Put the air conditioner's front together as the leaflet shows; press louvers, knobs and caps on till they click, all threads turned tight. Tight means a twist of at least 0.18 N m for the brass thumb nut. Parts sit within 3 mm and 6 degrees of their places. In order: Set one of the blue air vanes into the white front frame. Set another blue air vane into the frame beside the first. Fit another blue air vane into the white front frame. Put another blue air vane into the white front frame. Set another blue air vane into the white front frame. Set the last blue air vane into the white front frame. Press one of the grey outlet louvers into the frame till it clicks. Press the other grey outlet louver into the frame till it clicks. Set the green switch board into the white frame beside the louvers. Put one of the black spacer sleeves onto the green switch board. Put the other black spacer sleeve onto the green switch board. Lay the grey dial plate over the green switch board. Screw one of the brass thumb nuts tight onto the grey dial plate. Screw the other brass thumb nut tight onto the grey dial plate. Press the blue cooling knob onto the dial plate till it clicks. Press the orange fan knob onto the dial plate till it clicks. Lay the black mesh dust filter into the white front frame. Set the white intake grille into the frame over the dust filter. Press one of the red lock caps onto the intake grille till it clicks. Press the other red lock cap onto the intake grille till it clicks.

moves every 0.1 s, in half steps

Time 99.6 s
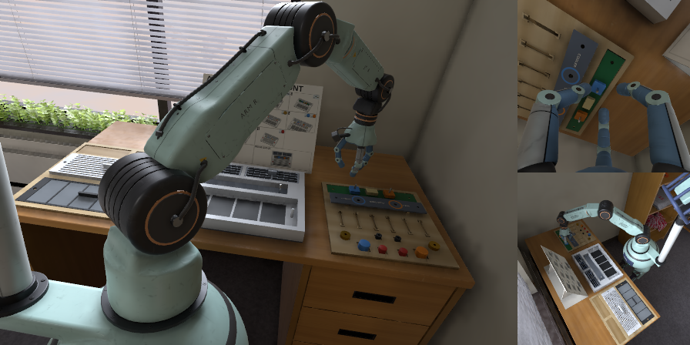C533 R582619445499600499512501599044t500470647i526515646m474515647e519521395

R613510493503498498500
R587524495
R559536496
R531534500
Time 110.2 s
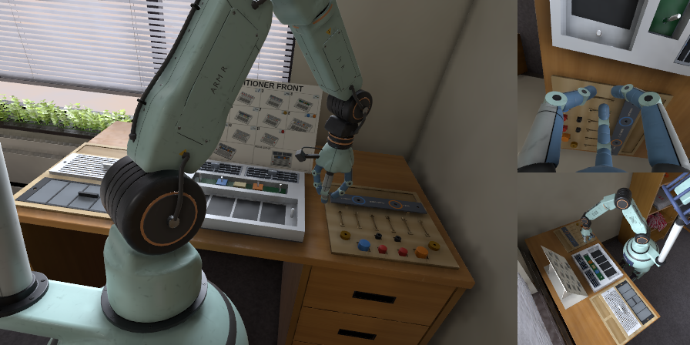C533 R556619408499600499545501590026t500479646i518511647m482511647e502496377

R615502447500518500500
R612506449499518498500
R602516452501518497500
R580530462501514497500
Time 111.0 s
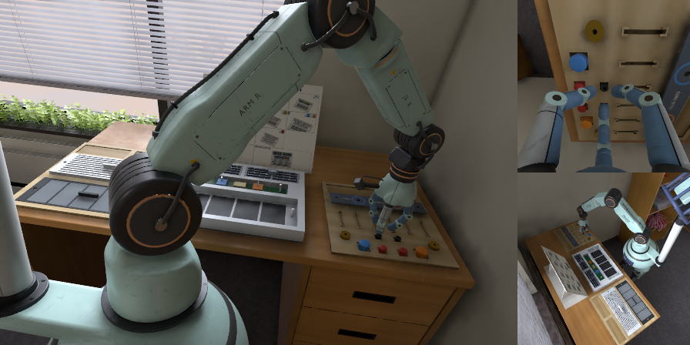C533 R588630393499600500559500581026t500479646i518511647m482511647e525510374

hold
R500502500
hold
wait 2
R498506501
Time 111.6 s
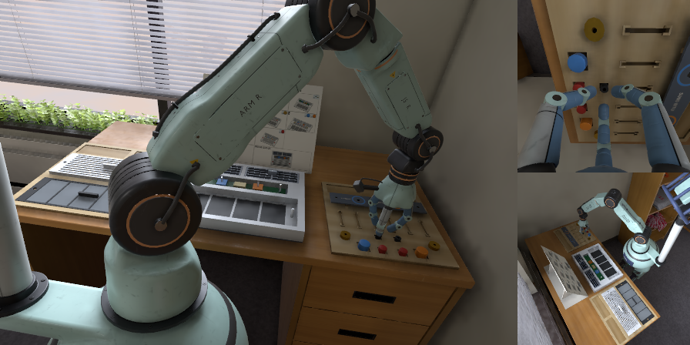C533 R588631393500600500559500581026t500479646i518511647m482511647e525510374

R500514500
R501524502
R502528503
R501524502
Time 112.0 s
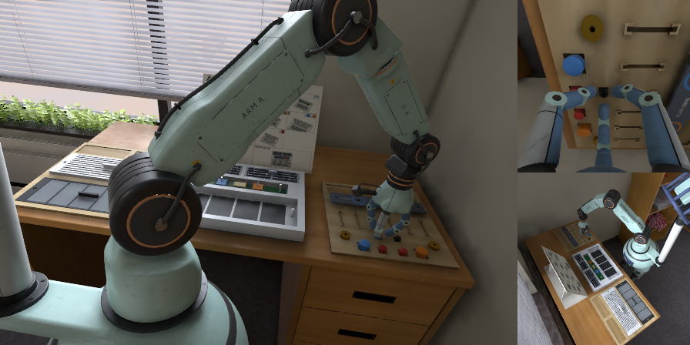C533 R588635394500600500559500581026t500479646i518511647m482511647e527512375

R500514500
R500506500
hold
hold
Rt500505500i496498500m505497500
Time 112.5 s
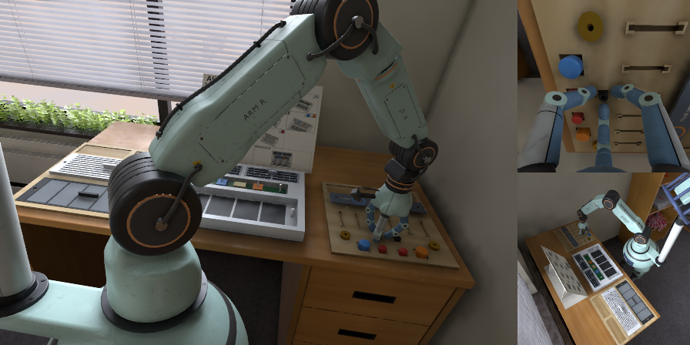C533 R588637394500600500559500581026t500479646i518511646m482510647e528513376

hold
Rt500505500i496497500
Rt500505500i496497500m505497500
Rt500505500i496497500m505497500
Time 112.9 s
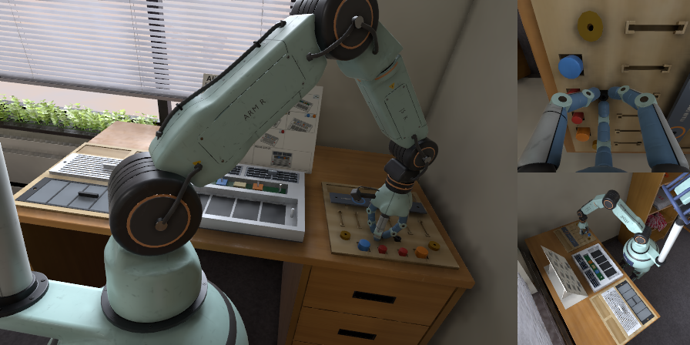C533 R588637394500600500559500581013t500486647i514508647m487507647e528513376

Rt500505500i496498500m505497500
R500502500t500499500i495498500m501500500
Rt500503498i497498498m504497497
R500502500501500502500t500507497i493496496m508495495
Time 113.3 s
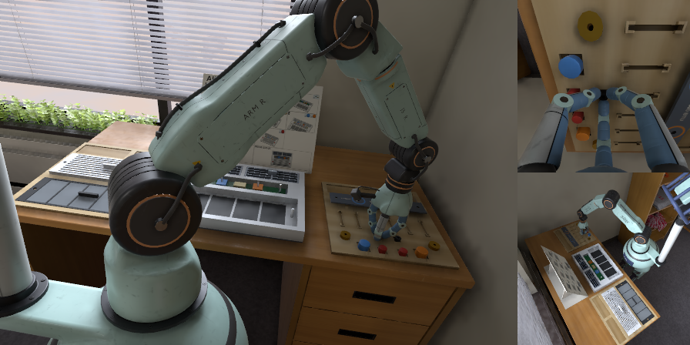C533 R588637394500600500558500581011t500486647i511506647m488506647e527513375

R500502500t500507497
Rt500505498i495497497m507496497
hold
Rt500505498
Rt500506497i494496497m507496496
Rm507495496
R500498500
R500492500
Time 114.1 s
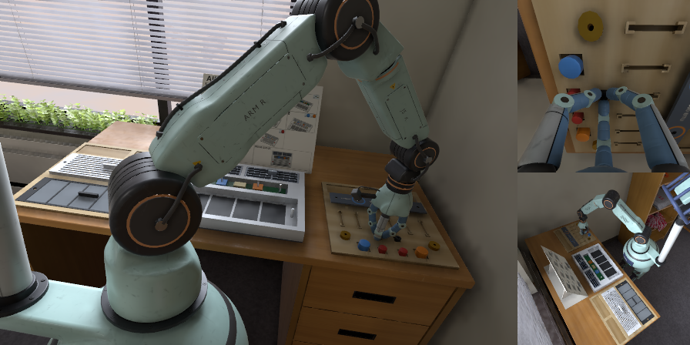C533 R588637394499600501559500581009t500487647i511506646m489506647e528513375

R498478501
R497460502
R484442505
R465426512
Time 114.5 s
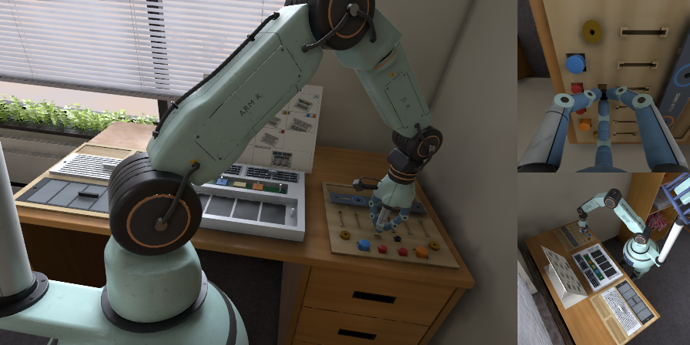C533 R588630394500600501559500581009t500487646i512506646m489506647e524509374

R437432523500502500500
R408460534
R391484540
R386496543
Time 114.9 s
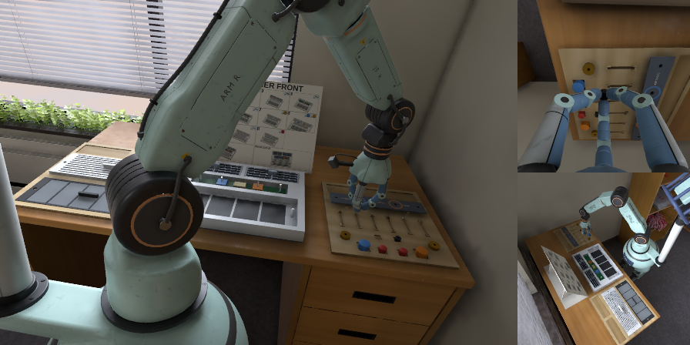C533 R569619401500600501559499581009t500487646i512506646m489506647e508498374

R384500544
R383502543
R383502543
R384500544501502502500
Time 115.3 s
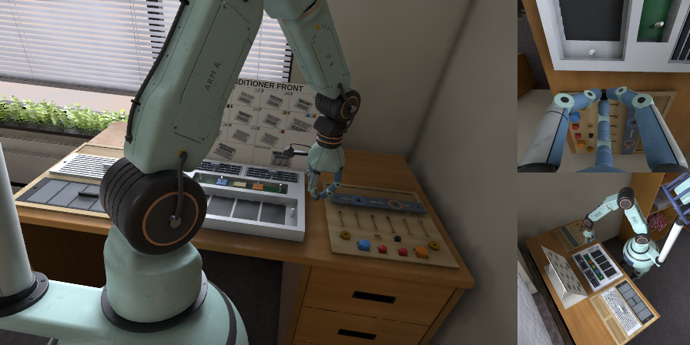C533 R543619410500600500559500580009t500487646i512506646m489506647e494492376

R384500544
R386500543
R386500543
R386500543
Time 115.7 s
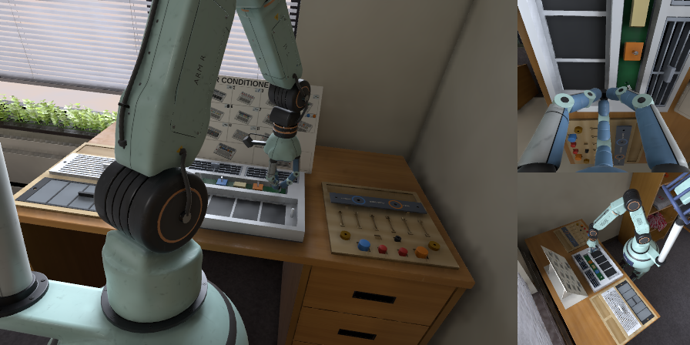C533 R518619420501600500560499580009t500487646i512506646m489506647e483489375

R386502543500502504500
R386502543
R387500545
R385500546
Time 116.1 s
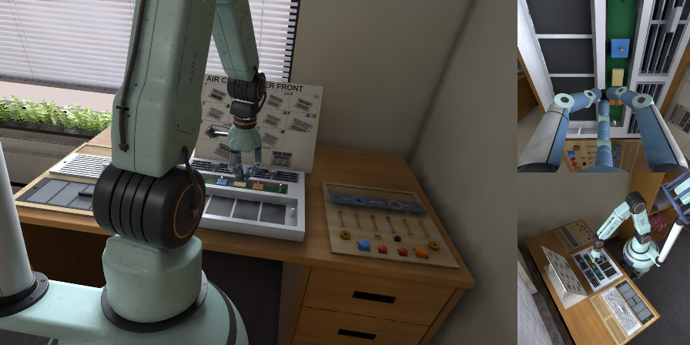C533 R493619429500600500561500579009t500487646i512506646m489506647e475488377

R390502543
R397502539501502502500
R409506536
R431516529
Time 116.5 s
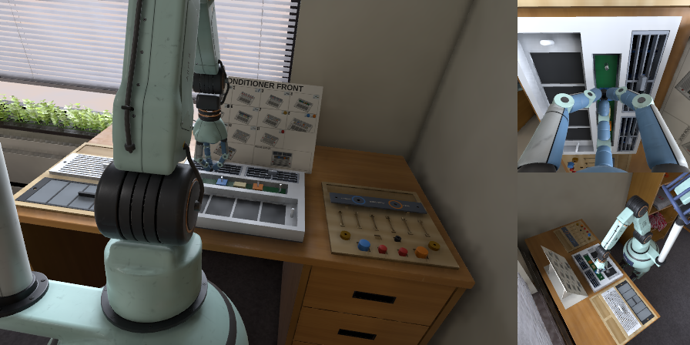C533 R470619437500600500561500579009t500487646i512506646m489506647e469489381

R456522520i494495496
R479520508
R492514503
R498506501
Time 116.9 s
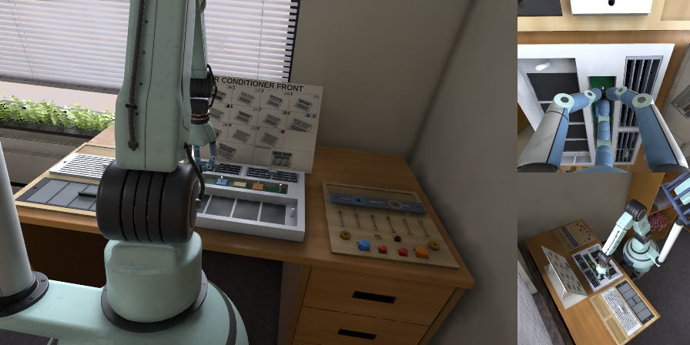C533 R464623440500600500561500579009t500487647i512506646m489506647e467492385

hold
hold
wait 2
R502502499498500501500
R502502496494500501500
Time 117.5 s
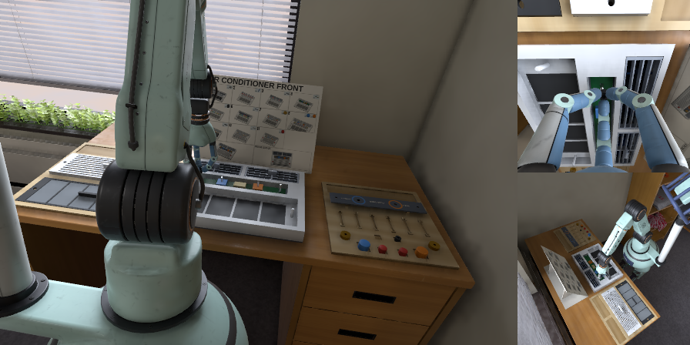C533 R464624439499600500561501579009t500487647i512506646m489506647e467492385

R502506496493498500500
R502508499
R502510499
R499512498
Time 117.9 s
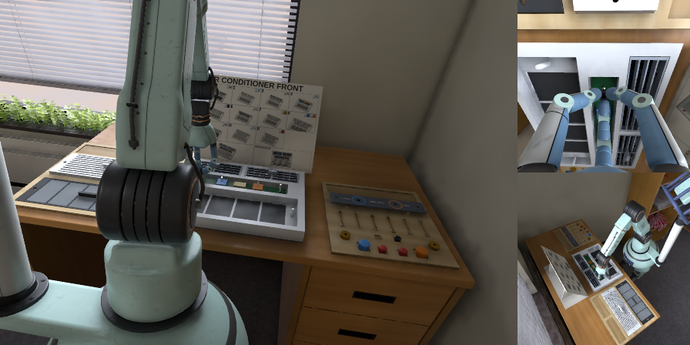C533 R464625439499600497561503579009t500487647i512506646m489506647e467493387

R500512500
R500512500
R500512500
R500512500
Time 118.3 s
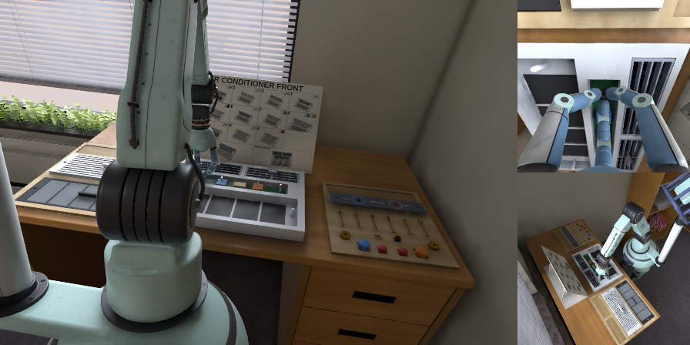C533 R464628439499600497561503579009t500487647i512506646m489506647e467495389

R500510500i494497497m506494497
R500510500
R500512500
R500512500
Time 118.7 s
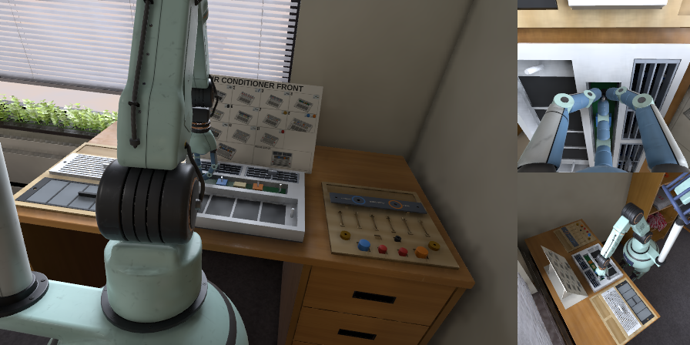C533 R464630439499600497561503579009t500487647i511506646m489505647e467496391

R500508500
hold
hold
R500498500t500505498i496497498m505497497
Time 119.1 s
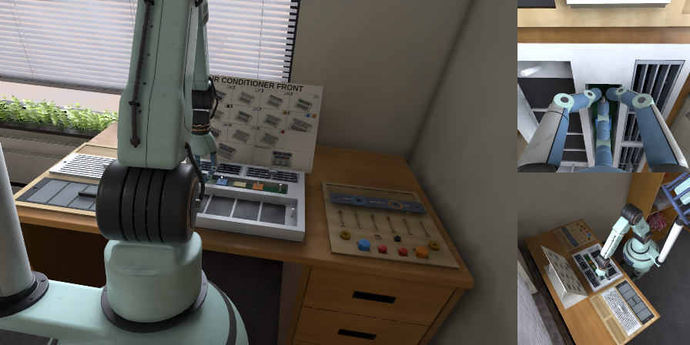C533 R464631439499600497561503579009t500487647i511506646m489505647e467496392

Rt500502499i499499499m502499499
Rt500499500i501501500m499501500
Rt500497500i503502500m497501500
Rt500496500i504502500m496502500
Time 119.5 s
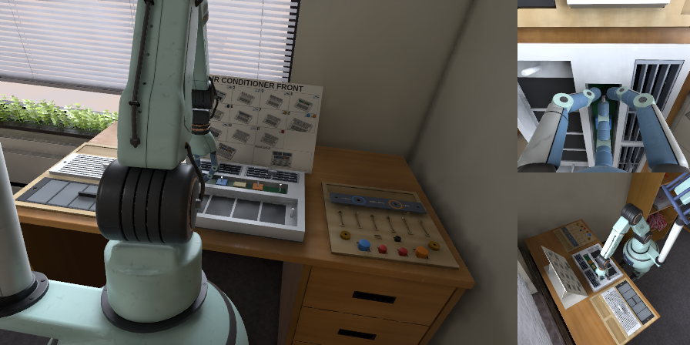C533 R464631439499600497561503579013t500485647i513507646m487507647e467496391

hold
Ri501501500m497502500
R500498500
R500488500
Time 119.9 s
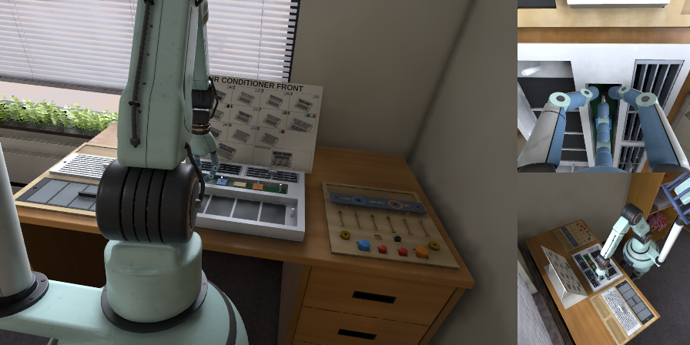C533 R464631439499600497561503579019t500482647i515509646m484509647e467496391

R502474499t500496500i503502501m497502500
R513454494
R533442489500498500500
R568458476500486500500i502501500m500501499
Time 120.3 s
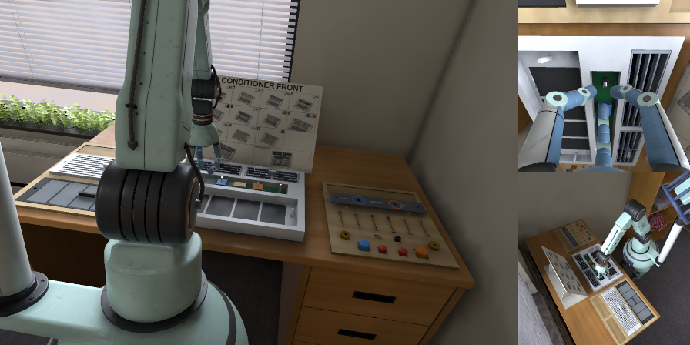C533 R468622438499600497560503580025t500479647i517510647m481510647e468491384

R599478466500474500500
R617494460500470500500
R620498458500472500500
R623502456499472498500
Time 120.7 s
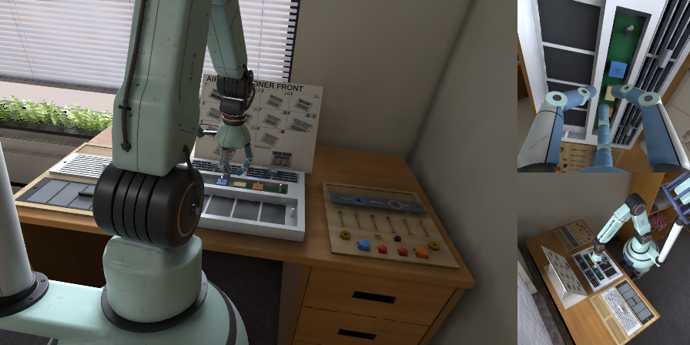C533 R491619430498600498543503590026t500479647i518511647m482511646e475489378

R623502459501472497500
R621500460501472497500
R623500459499472498500
R622502457499474498500
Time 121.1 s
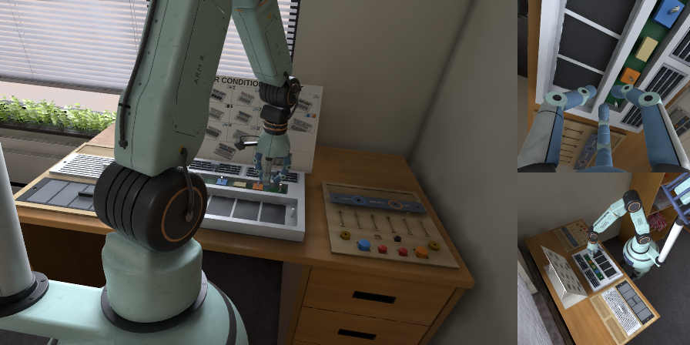C533 R518619420499600498523502597026t500479647i518511647m482511646e484489377

R622502457499474498500
R623502456499472498500
R621502460501472497500
R621502460501472497500
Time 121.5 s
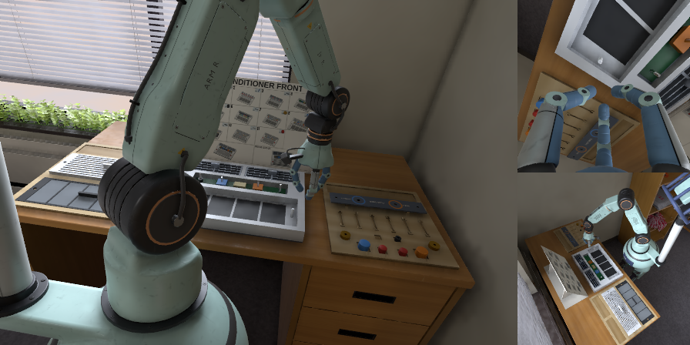C533 R544619411499600499503501600026t500479647i518511647m482511646e496493377

R623500459499472498500
R622500457499472498500
R620502458501474497500
R624502458501472497500
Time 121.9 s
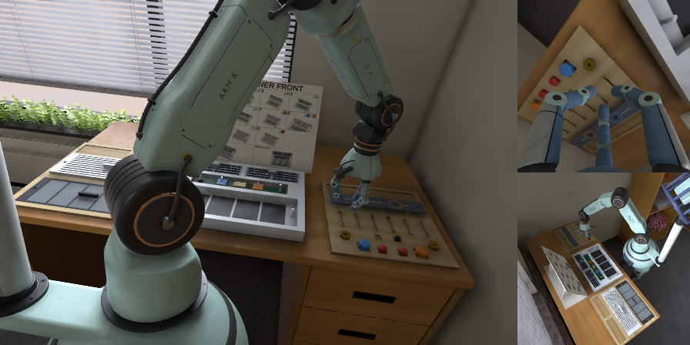C533 R570619402499600500482500598026t500479647i518511647m482511646e510499375

R623504459499472498500
R609512463499472498500
R595522467501474497500
R568536476502484499500
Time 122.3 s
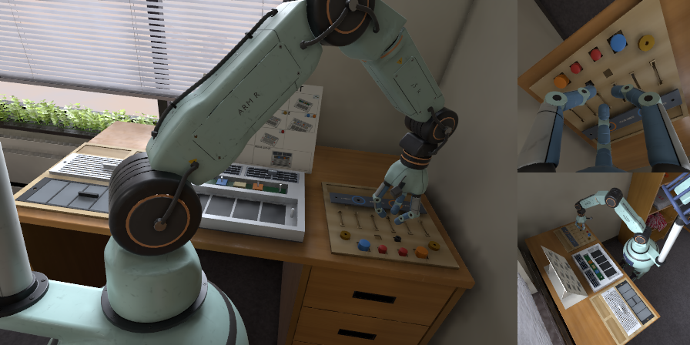C533 R594622394499600500462500592026t500479647i518511647m482511646e526510373

R543544485
R522538493
R507526500499500498500
R501512502
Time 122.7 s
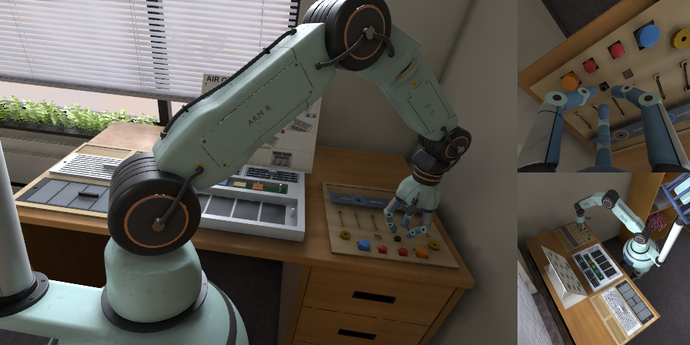C533 R600629392499600500460499592026t500479647i518511647m482511646e532516373

hold
R500502500
hold
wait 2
R500506500
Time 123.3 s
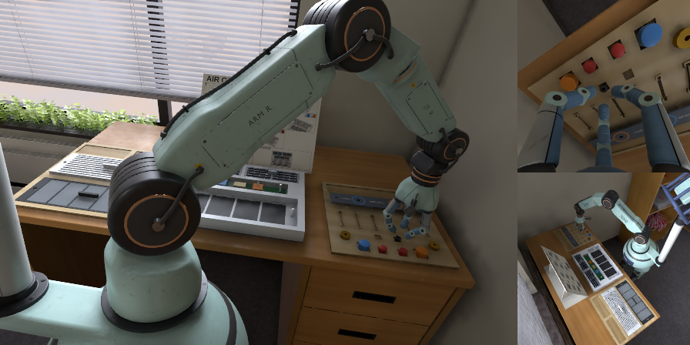C533 R600630392499600500460500591026t500479647i518511647m482511646e532517373

R500514500
R500524500
R500530500502500499500
R501524502
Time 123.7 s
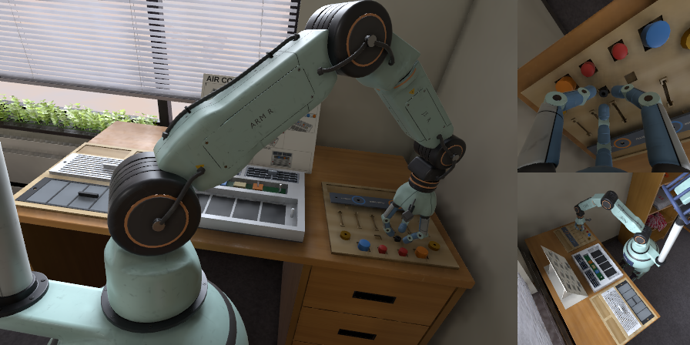C533 R600635392500600500460500591026t500479647i518511647m482511646e533519373

R500516500
R500508500
hold
hold
Rt500505500i496497500m504498500
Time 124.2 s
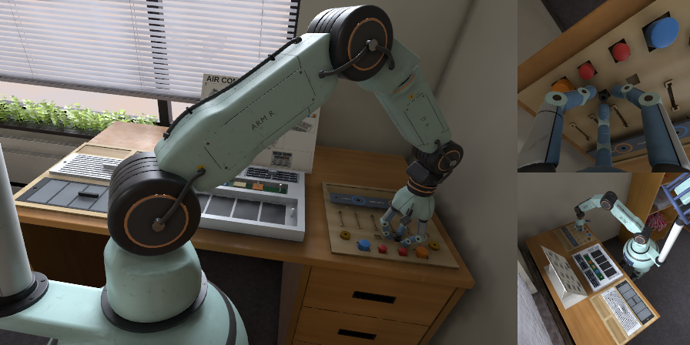C533 R600637392500600501460499592026t500479647i518511647m482511646e534520374

hold
Rt500506500i496497500m504498500
Rt500505500i495498500m504497500
Rt500505500i495498500m504497500
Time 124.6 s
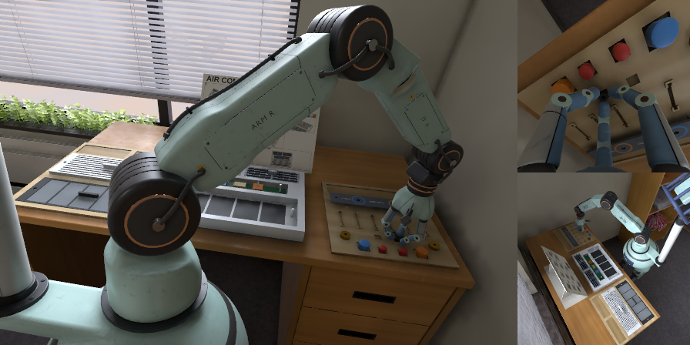C533 R601637392500600500460500592015t500485647i514508647m486508646e534520374

R500502500501500502500t500505500i495498500m504497500
Ri498499500m501500500
Rt500504498i496497498m504498498
Rt500506496i493495495m508496495
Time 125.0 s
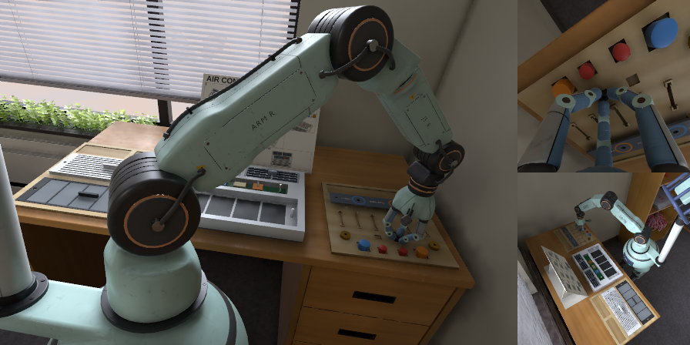C533 R601637392499600501460499591011t500488647i512507647m488507647e534520374

hold
R500500500t500505497i493496496m507496496
Ri493497497m506496497
hold
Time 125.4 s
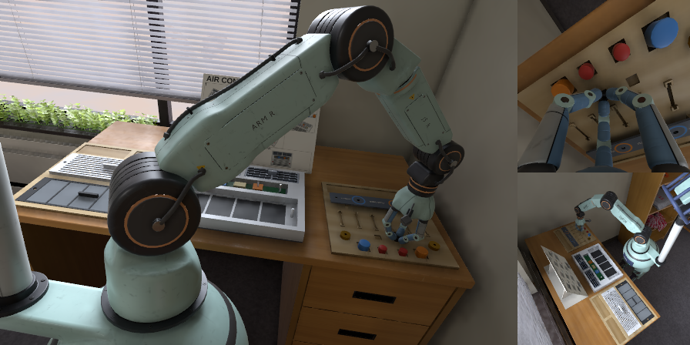C533 R600637392499600501460499591009t500488646i511506646m489507646e534520374

hold
R500494500
R500484500
R498464501
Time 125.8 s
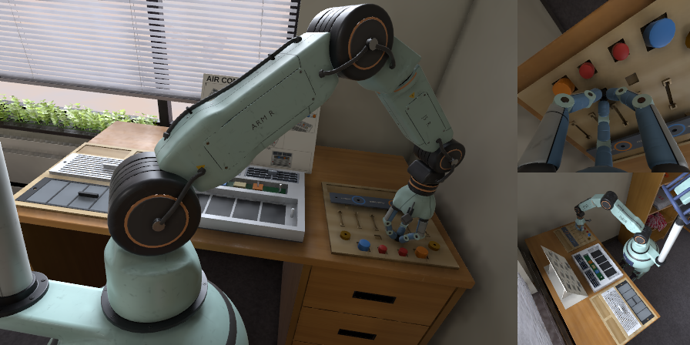C533 R600635392499600501460499591009t500488646i511507646m488507646e534519373

R490446504
R469428515
R443424529
R414446544
